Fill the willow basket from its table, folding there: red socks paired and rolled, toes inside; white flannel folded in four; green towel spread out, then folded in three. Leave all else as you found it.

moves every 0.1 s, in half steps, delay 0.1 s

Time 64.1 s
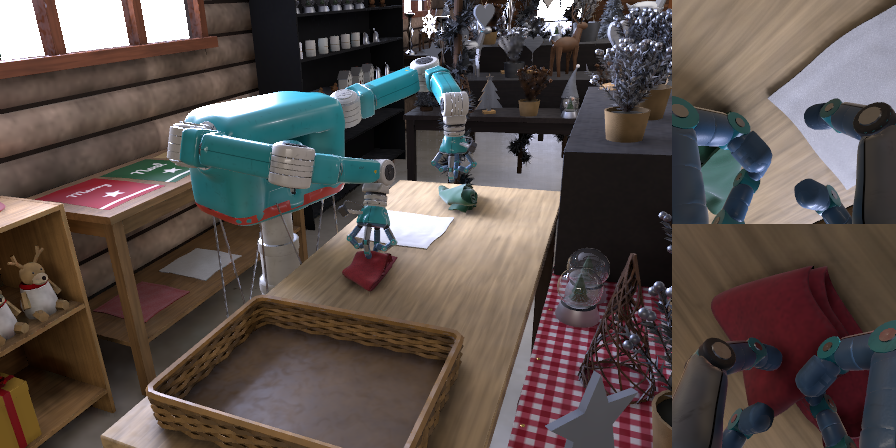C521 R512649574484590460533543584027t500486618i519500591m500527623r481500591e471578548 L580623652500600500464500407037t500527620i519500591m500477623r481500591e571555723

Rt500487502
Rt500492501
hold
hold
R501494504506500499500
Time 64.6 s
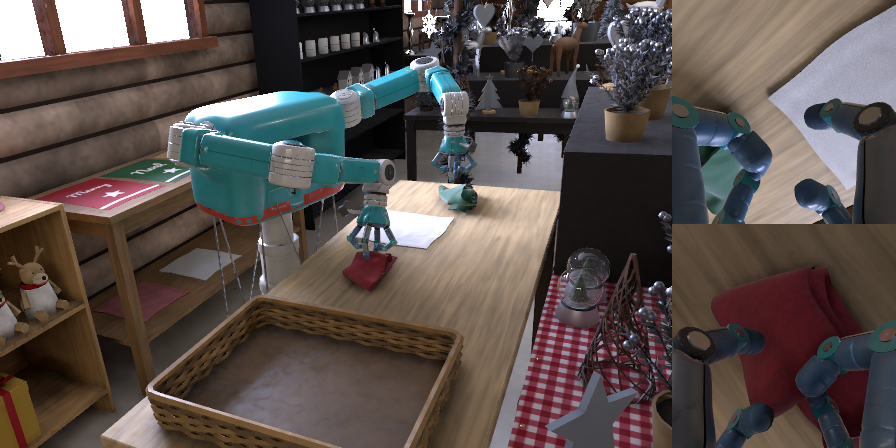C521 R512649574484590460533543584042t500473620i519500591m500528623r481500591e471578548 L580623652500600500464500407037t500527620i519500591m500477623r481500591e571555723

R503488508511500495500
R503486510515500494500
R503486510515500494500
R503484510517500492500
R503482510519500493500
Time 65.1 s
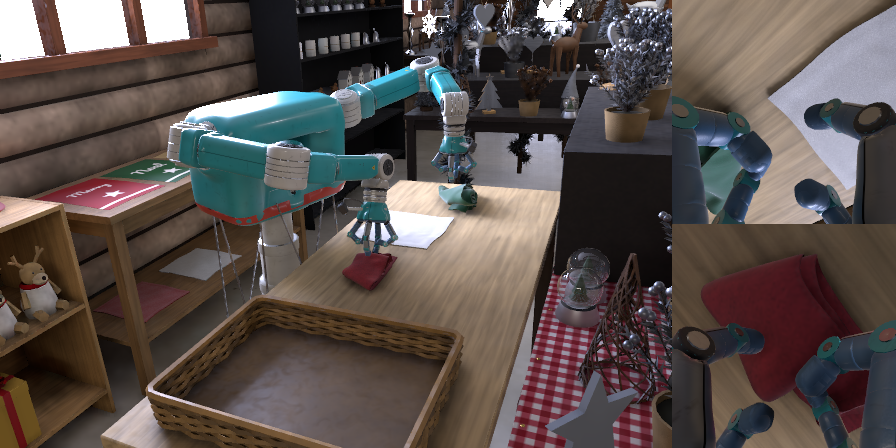C521 R514646577489595472535530589042t500473620i519500591m500528623r481500591e468578543 L580623652500600500464500407037t500527620i519500591m500477623r481500591e571555723

R501474508526500490500
R498466502530502488500
R491466480532508486500
R481474461531516484500e431502433
R469488435524528487500
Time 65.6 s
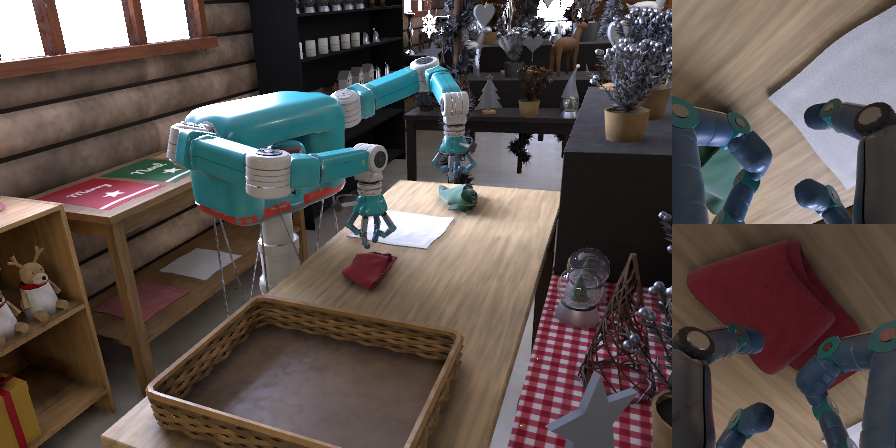C521 R512639574500600499543501590042t500473620i519500591m500528623r481500591e456578530 L580623652500600500464500407037t500527620i519500591m500477623r481500591e571555723

R463498420518534490500
R468502431511530494500
R475502448507522497500
R488500474504512499500
hold
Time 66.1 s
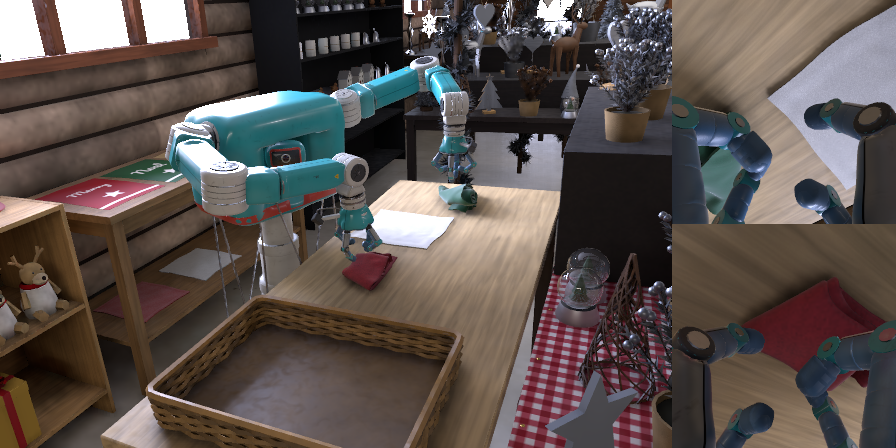C521 R505639559507599509562489577042t500473620i519500591m500528623r481500591e439580519 L580623652500600500464500407037t500527620i519500591m500477623r481500591e571555723

hold
hold
hold
R500514500
R500532500502500498500
R500546498505500497500
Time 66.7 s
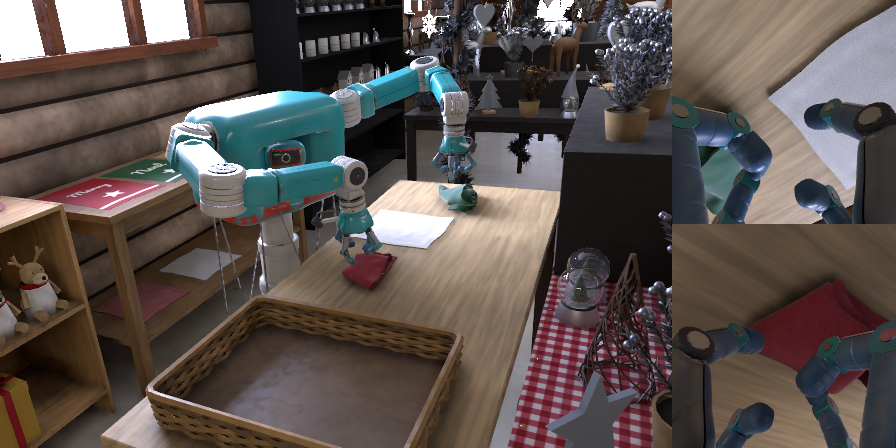C521 R506643559507599509562488577042t500473620i519500591m500528623r481500591e438583519 L580623652500600500464500407037t500527620i519500591m500477623r481500591e571555723

R502552498505500497500
R502552498505500497500
R502550498505500495500
R502546498
R500536498503500496500
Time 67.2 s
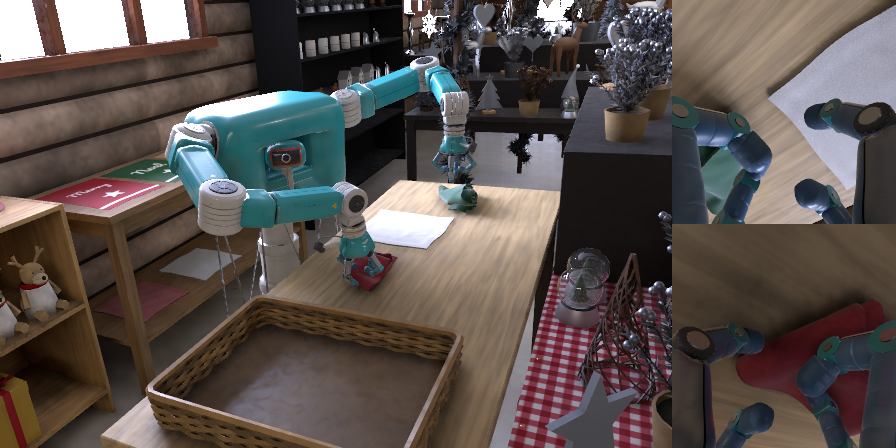C521 R507657558511598514562483577042t500473620i519500591m500528623r481500591e436592520 L580623652500600500464500407037t500527620i519500591m500477623r481500591e571555723

R500518500
hold
Rt500501498
Rt500503497
Rt500504497m500493501
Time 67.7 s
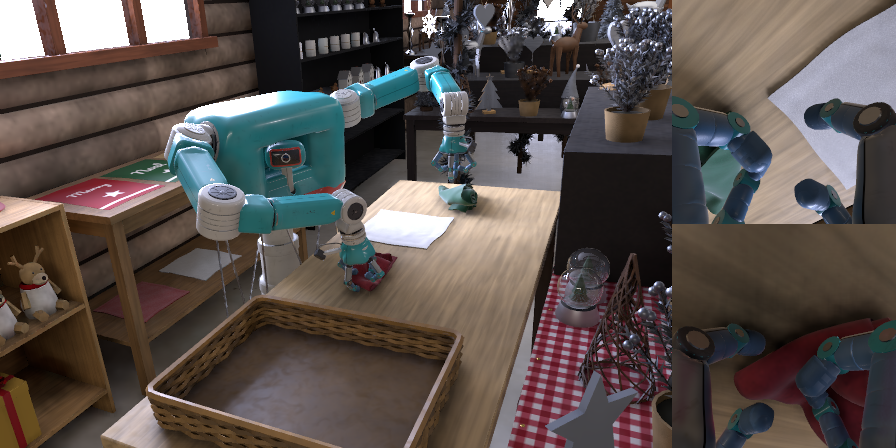C521 R507658559513598515561481576039t500475618i519500591m500527622r481500591e436593520 L580623652500600500464500407037t500527620i519500591m500477623r481500591e571555723

Rt500513501
Rt500508505m500490499
Rt500511502m500489498
Rt500518494m500488497
Rt500521490
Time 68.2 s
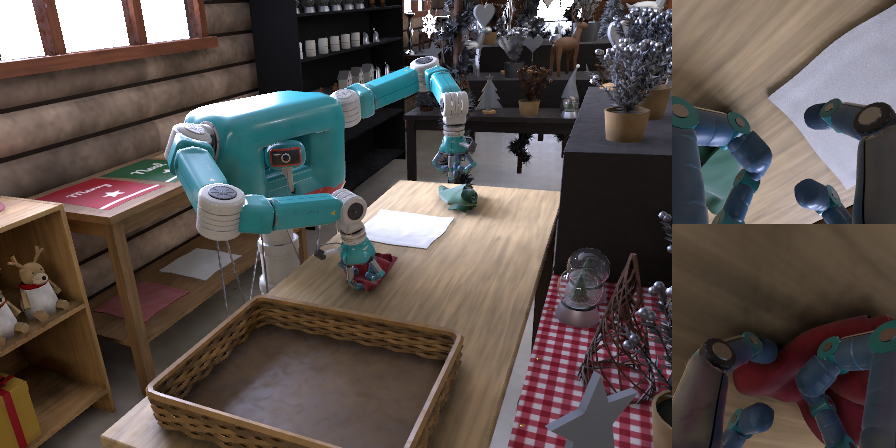C521 R507658559513598515561480576019t500489620i519500591m500522622r481500591e436593520 L580623652500600500464500407037t500527620i519500591m500477623r481500591e571555723

Rt500520489m500489497
R494508497497500504500t500515491m500489497
Rt500510494
hold
Rt500505496m500489497
Rt500505497
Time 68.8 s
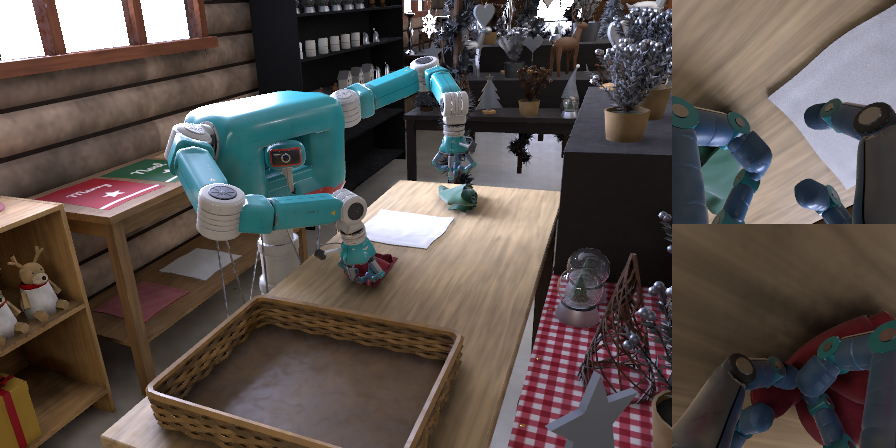C521 R507658558513598515561480576003t500505614i519500591m500521622r481500591e436593520 L580623652500600500464500407037t500527620i519500591m500477623r481500591e571555723

hold
Rt500504497
R497498504497500504500
R499480510497500506500
R500462516499500508500
R501448518499500508500m500488496e524464503
R506444525495500507500m500488496
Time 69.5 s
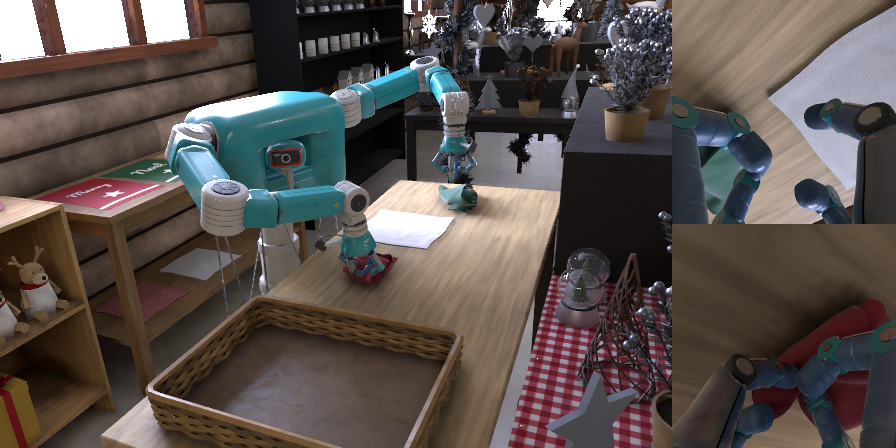C521 R507652561508599514562484576001t500505614i519500591m500520622r481500591e439588521 L580623652500600500464500407037t500527620i519500591m500477623r481500591e571555723

R509446534491500509500
R514452544484500510500m500487495
R519458551480500509500
R520466555477500509500m500487494
R520472557477500509500m500487494
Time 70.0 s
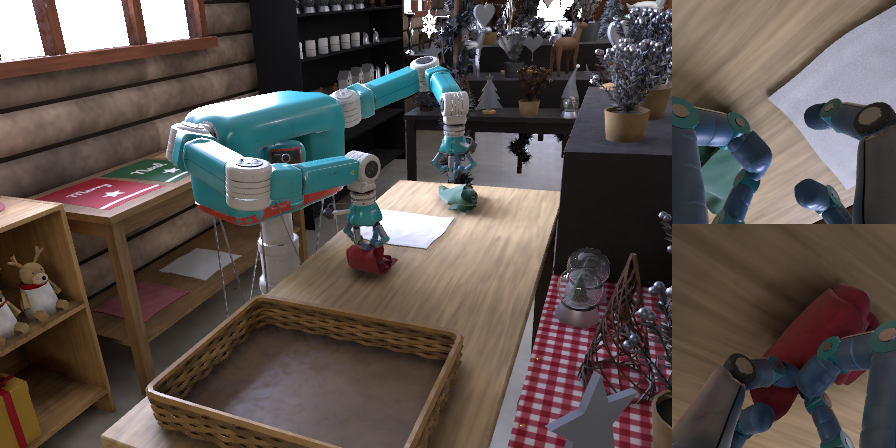C521 R512640572500600499563501578001t500504614i519500591m500519623r481500591e455579529 L580623652500600500464500407037t500527620i519500591m500477623r481500591e571555723

R520480559477500509500
R522492560477500507500
R522502560475500506500
R522510560475500505500
R519520551482498501500
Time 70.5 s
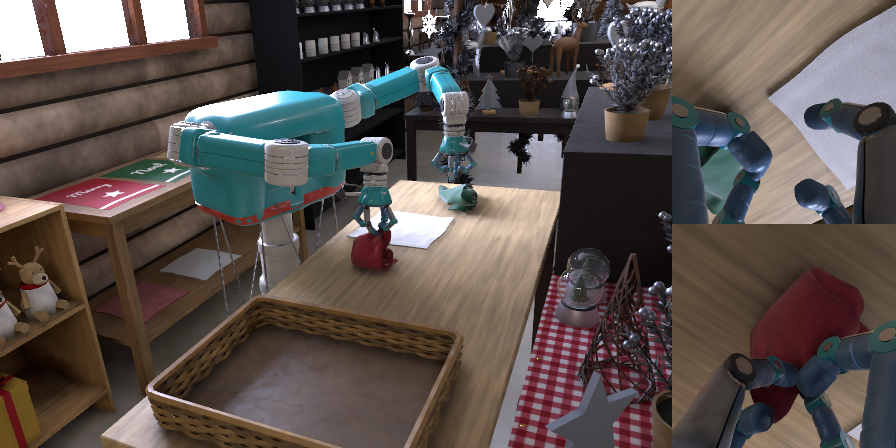C521 R518639588493597476562523575001t500504615i519500591m500519623r481500591e472575549 L580623652500600500464500407037t500527620i519500591m500477623r481500591e571555723

R514530540488498500500
R508534527494500497500
R506534517501500496500
R503522508503500496500
hold
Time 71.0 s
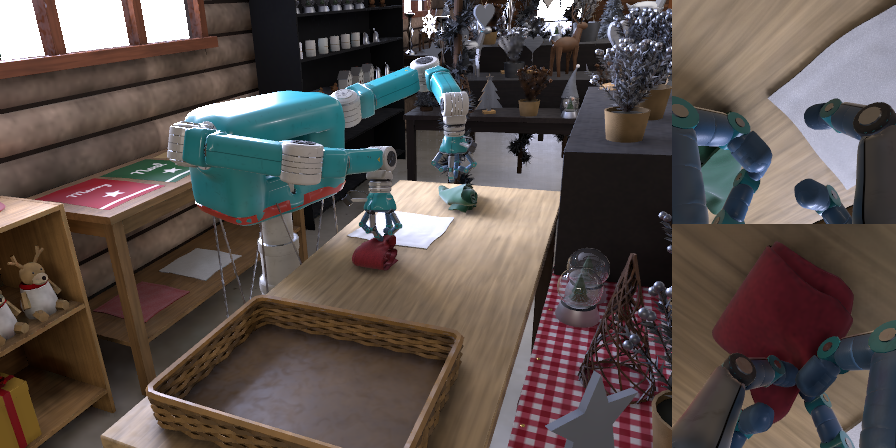C521 R520647594494596472562526574001t500504615i519500591m500519623r481500591e476580557 L580623652500600500464500407037t500527620i519500591m500477623r481500591e571555723

hold
hold
Rt500496504m500498499
Rt500488503m500509500
hold
Rt500488502m500510501
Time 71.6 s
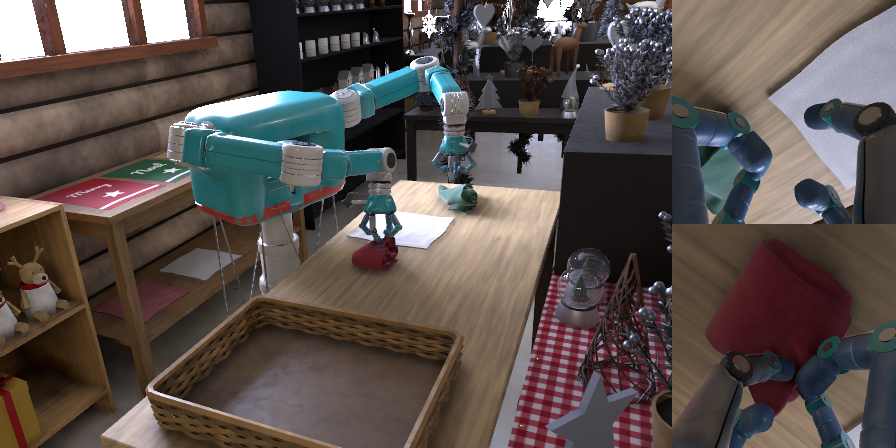C521 R520648595495596472562525574014t500496618i519500591m500523622r481500591e476580557 L580623652500600500464500407037t500527620i519500591m500477623r481500591e571555723

Rt500488501m500511501
Rt500488501m500511501
Rt500488501m500510500
Rt500488501
hold
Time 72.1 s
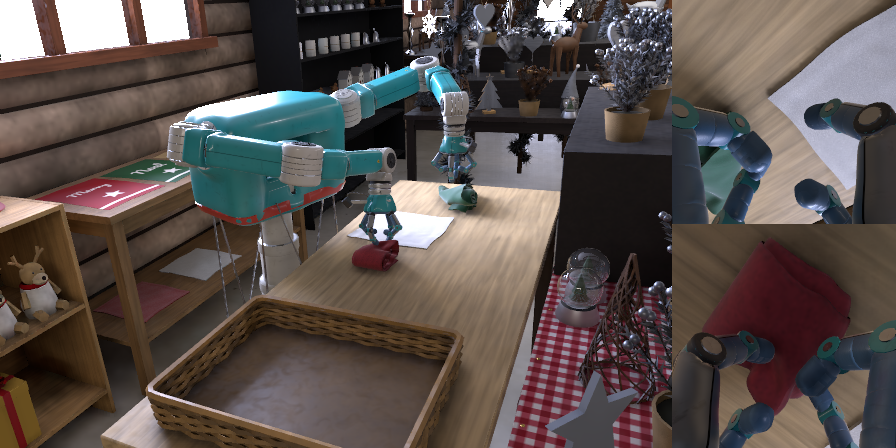C521 R520648594495596472562525574045t500478619i519500591m500537623r481500591e476580557 L580623652500600500464500407037t500527620i519500591m500477623r481500591e571555723

Rt500495501m500501500
Rt500498501
Rt500499501
Rt500499501
R501494506504500499500
R502486512510500497500
